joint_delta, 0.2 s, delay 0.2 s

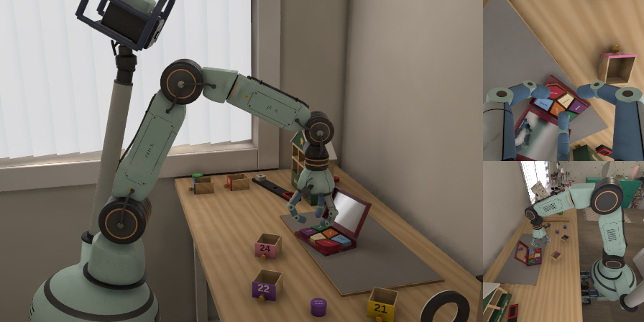R joints 13 6 97 4 64 -128, 457 -95 862, 0 0 -100, -40 91 0, 45, tips 0 -31 133, 27 15 133, -27 15 133. Torso joints 52. Base. Camera -23 -1342 1467, 21 93 -31, 97 -23 -1

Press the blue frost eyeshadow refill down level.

done
